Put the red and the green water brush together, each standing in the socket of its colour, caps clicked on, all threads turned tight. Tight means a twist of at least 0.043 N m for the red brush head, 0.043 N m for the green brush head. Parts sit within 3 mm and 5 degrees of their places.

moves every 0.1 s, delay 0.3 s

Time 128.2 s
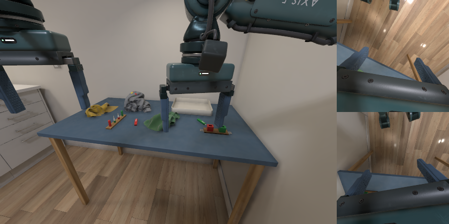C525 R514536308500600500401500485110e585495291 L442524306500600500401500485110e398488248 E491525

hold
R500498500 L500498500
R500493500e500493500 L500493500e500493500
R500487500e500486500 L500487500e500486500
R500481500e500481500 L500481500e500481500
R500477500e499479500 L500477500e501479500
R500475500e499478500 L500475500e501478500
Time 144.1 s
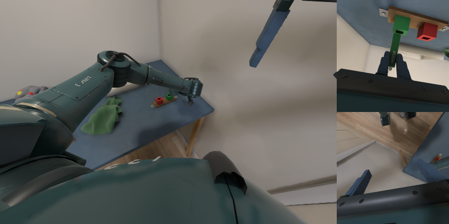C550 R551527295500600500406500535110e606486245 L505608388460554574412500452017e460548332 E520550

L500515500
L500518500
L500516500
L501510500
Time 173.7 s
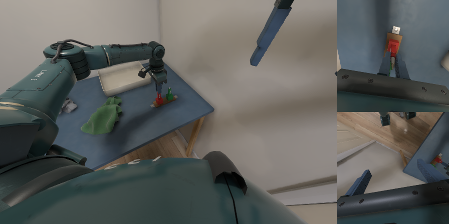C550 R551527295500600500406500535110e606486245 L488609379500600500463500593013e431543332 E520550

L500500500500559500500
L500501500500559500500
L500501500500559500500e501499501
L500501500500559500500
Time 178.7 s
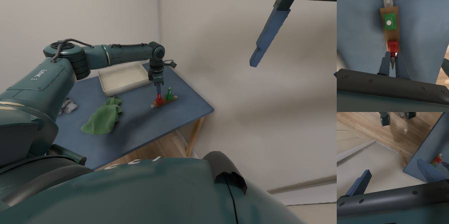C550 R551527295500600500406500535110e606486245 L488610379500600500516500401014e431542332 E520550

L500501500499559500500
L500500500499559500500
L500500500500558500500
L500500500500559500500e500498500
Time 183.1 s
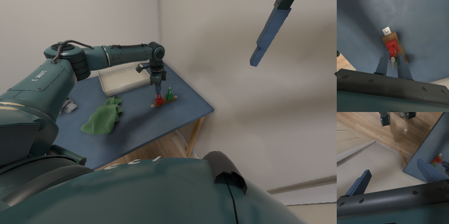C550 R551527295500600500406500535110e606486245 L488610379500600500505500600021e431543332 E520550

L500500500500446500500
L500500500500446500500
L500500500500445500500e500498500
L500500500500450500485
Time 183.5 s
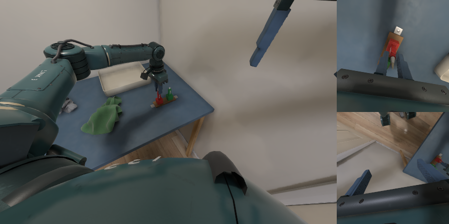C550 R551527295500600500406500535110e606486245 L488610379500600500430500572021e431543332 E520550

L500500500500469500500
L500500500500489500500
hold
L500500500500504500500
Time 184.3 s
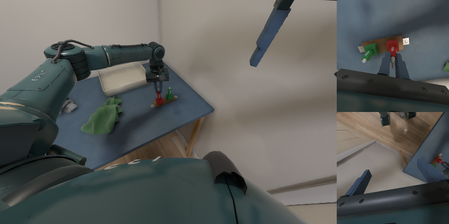C550 R551527295500600500406500535110e606486245 L488610379501600500400501491013e431543332 E520550

L500500500500557500500
L500500500500556500500e500498500
L500500500500556500500
L500500500500556500500
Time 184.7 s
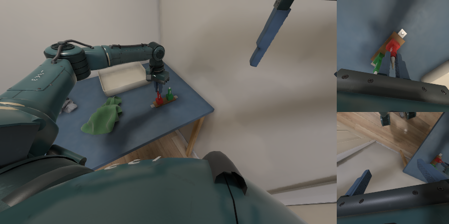C550 R551527295500600500406500535110e606486245 L488610379501600500422501563013e431543332 E520550

L500501500500556500500
L500501500500554500500e500498500
L500500500500541500500
L500500500500525500500
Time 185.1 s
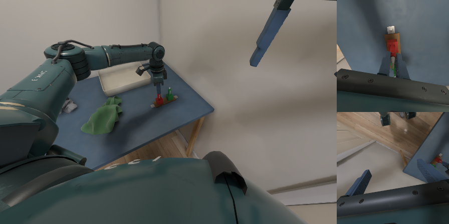C550 R551527295500600500406500535110e606486245 L488610379501600500486501599013e431543332 E520550

L500500500500518500500
L500500500500517500500
L500500500500517500500
L500500500500517500500
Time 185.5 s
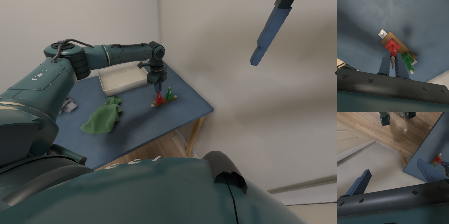C550 R551527295500600500406500535110e606486245 L488610379500600500555500584013e431543332 E520550

L500500500500517500500
L500500500500517500500
L500500500500517500500
L500500500500517500500e500497500
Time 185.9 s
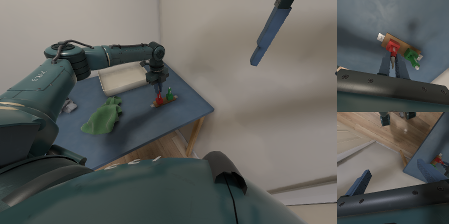C550 R551527295500600500406500535110e606486245 L488610379500600500574500567013e431543332 E520550

L500500501500517500500
L500500501500517500500
L500500500500517500500
L500500500500516500500
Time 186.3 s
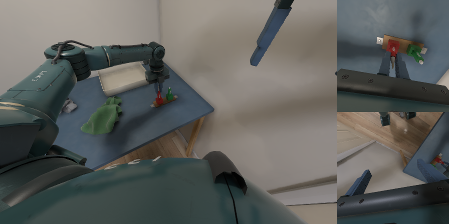C550 R551527295500600500406500535110e606486245 L488610379500600500589500545013e431543332 E520550

L500500500500512500500
L500500500500508500500
L500500500500506500500
L500500500500506500500
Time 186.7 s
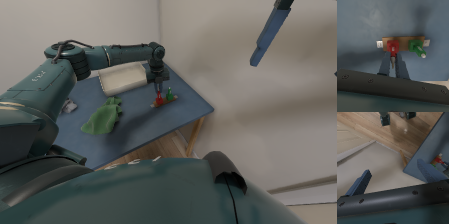C550 R551527295500600500406500535110e606486245 L488610379500600500598500521013e431543332 E520550

L500500500500506500500
L500500500500506500500
L500500500500506500500
L500500500500506500500
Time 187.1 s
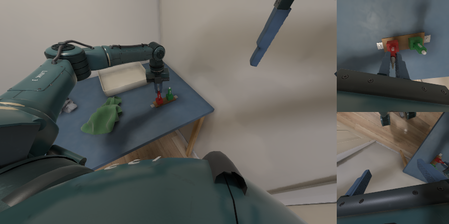C550 R551527295500600500406500535110e606486245 L488610379500600500599500511013e431543332 E520550

L500500500500506500500
L500500500500500500500
hold
hold
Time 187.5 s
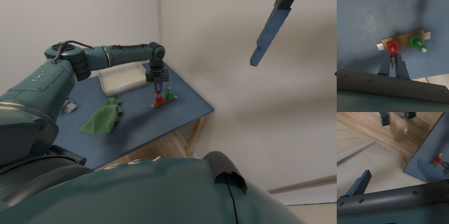C550 R551527295500600500406500535110e606486245 L488610379500600500600500502013e431543332 E520550

hold
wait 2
L500500500500497500500
L500500500500494500513
L500500500500495500500
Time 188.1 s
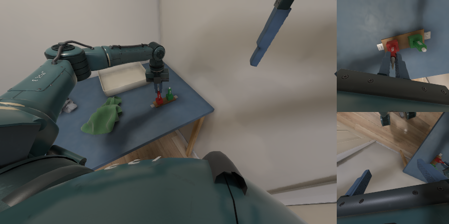C550 R551527295500600500406500535110e606486245 L488610379500600500600500502013e431543332 E520550

hold
hold
hold
hold
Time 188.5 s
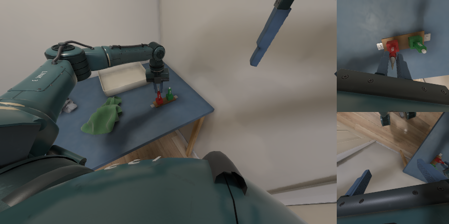C550 R551527295500600500406500535110e606486245 L488610379500600500600500507019e431543332 E520550

L500493500
L500485500
L499473499500499500500
L495466497500496500503
L481475487500488500500
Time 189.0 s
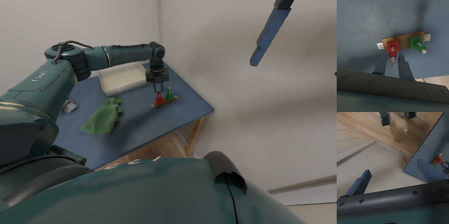C550 R551527295500600500406500535110e606486245 L488610379500600500600500508026e431543332 E520550

L465490475500480500500e457492486
L456498469500477500500e449495480
L455500468499478500500e451499476
L454502467499479500500e453501472
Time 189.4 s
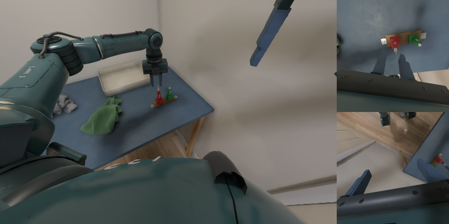C550 R551527295500600500406500535110e605486245 L484597377500600500599500516029e425538330 E520550

L454503467500480500500e454501468
L454503467500480500500e457501464
L454503468499480500500e461501462
L455504468499481500500e465501459
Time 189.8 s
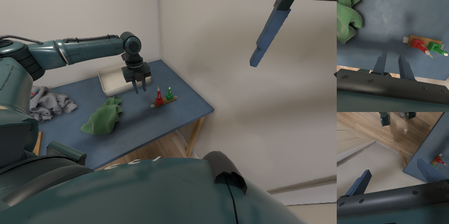C550 R551527295500600500406500535110e606486245 L465597363500600500588500548029e403537320 E520550

L454504467499481500500
L454504467499481500500
L455504468499481501500
L455504469500482501500
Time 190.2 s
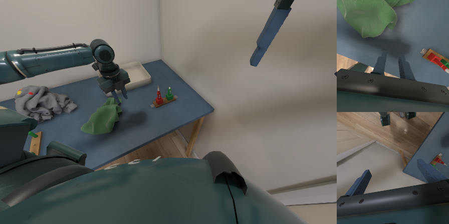C550 R551527295500600500406500535110e606486245 L445598349500600501570499571029e386538303 E520550

L455505468500482500500
L455505467499481500500e486500444
L455505468499481500500e491501445
L455506469500481500500e496500446
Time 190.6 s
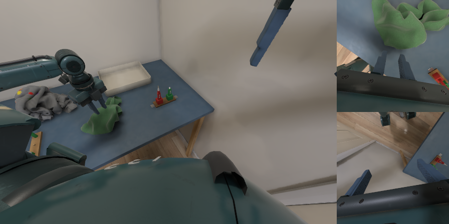C550 R551527295500600500406500535110e606486245 L425600336500600500547500588029e374538280 E520550

L455506469500481501500e500498448
L455507467500481501500e505499451
L455507468500482500500e507500455
L455508468499481500500e509499459
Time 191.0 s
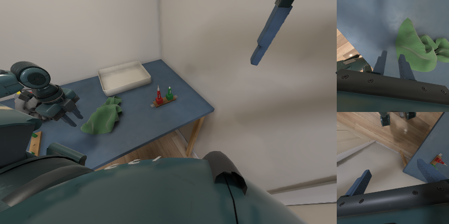C550 R551527295500600500406500535110e605486245 L405602322501600500519500598029e370537255 E520550

L455509468499480501500e510499464
L456511468500480501500
L457512469500481501500
L460515471500481500500
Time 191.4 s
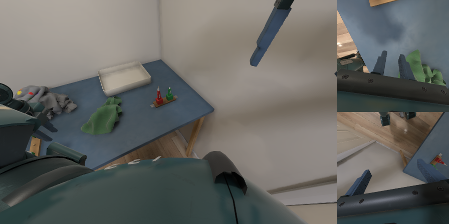C550 R551527295500600500406500535110e606486245 L385606308501600500490500600029e373537235 E520550

Re500500500 L466517476500482500500e507506486
L478516484500487501500e504509493
L489512492500492501500
L496507498
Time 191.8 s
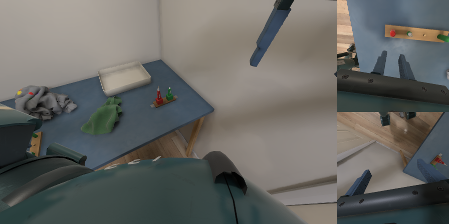C550 R551527295500600500406500535110e606486245 L366612295500600500461500592029e377537223 E520550

hold
hold
L500499500
L500500500
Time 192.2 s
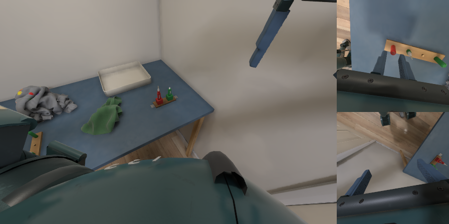C550 R551527295500600500406500535110e606486245 L359617290500600500449500586029e379540221 E520550

L500505500
L499510500499499500500
L499517501e496497507
L500523501500500500500e495495510
L500520499e496498509
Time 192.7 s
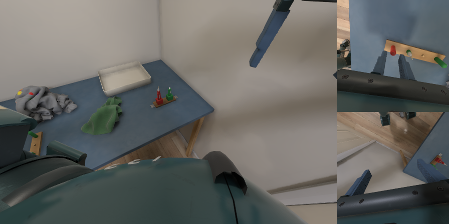C550 R551527295500600500406500535110e606486245 L359618290500600500449500586029e378540221 E520550

L500513499
L500506500
hold
L500500500
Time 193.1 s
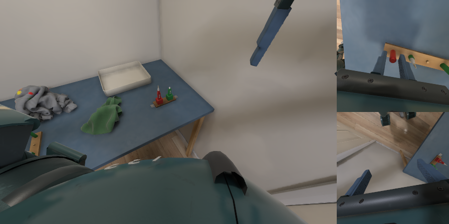C550 R551527295500600500406500535110e606486245 L359626290500600499448500585029e377539225 E520550

L500500500500500500471
hold
hold
hold
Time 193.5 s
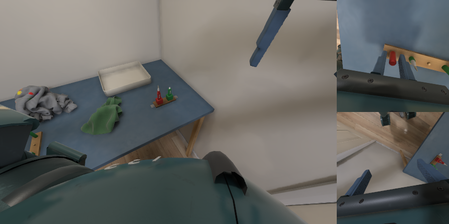C550 R551527295500600500406500535110e606486245 L359628290500600500448500585029e376539225 E520550

hold
hold
hold
hold
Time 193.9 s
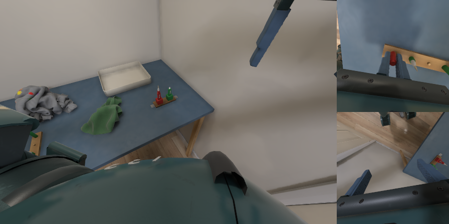C550 R551527295500600500406500535110e606486245 L359628290500600500448500585015e376539225 E520550

L500493500
L502484501
L508472506500497500500
Re500500499 L517463512500494500500e501489497
L528464520500492500500e499491502
L537468526500490500500e495495513
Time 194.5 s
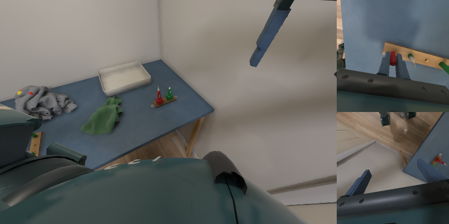C550 R551527295500600500406500535110e606486245 L360623291500600500448500585014e377538225 E520550

L542475531500490500500e492499519
L545480532500490499500
L546483532500489499500
L546486533500489500500
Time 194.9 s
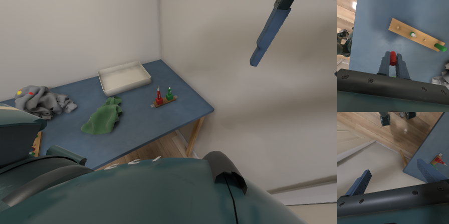C550 R551527295500600500406500535110e605486245 L373607300499600500437500578014e376534226 E520550

L547489534500490500500
L547490534501490499500e493508547
L547491533501489499500
L547492533500489500500
